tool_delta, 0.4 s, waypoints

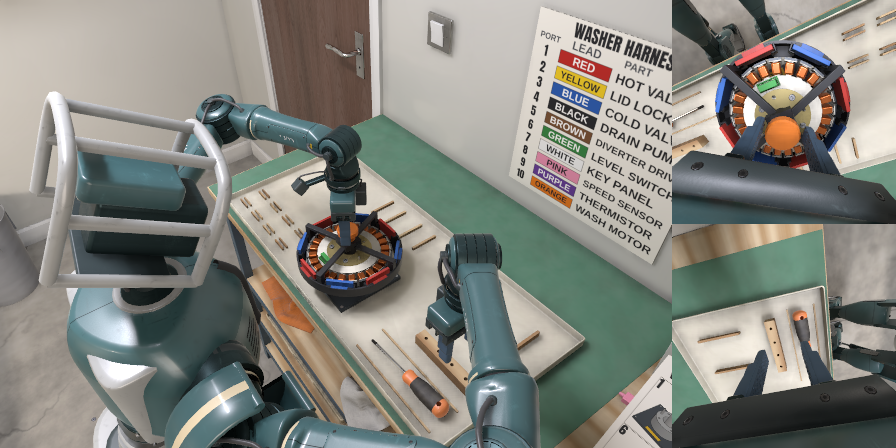R 146 721 487, -1 100 1, -83 0 -56, 46. L -33 736 793, -1 100 0, 4 0 100, 53. Base. Camera 878, -5 67 74, 100 7 0

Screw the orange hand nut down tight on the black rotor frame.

L500500501501500394500 B500500500
